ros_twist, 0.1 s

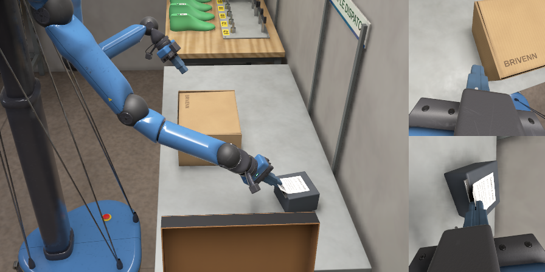R 721 -397 101, 77 9 -64, 63 8 77, 0. L 478 217 205, 58 -34 -74, -51 -86 0, 0. Base. Camera 324 -1532 1137, 11 80 -59, 99 -13 1

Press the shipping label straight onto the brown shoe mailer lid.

right_twist: {linear: {x: -0.023, y: -0.003, z: 0.112}, angular: {x: 0.00, y: 0.00, z: 0.00}}
right_gripper: {position: 0.000}
left_twist: {linear: {x: 0.000, y: 0.000, z: 0.000}, angular: {x: 0.00, y: 0.00, z: 0.00}}
left_gripper: {position: 0.000}
cmd_vel: {linear: {x: 0.000, y: 0.000}, angular: {z: 0.00}}
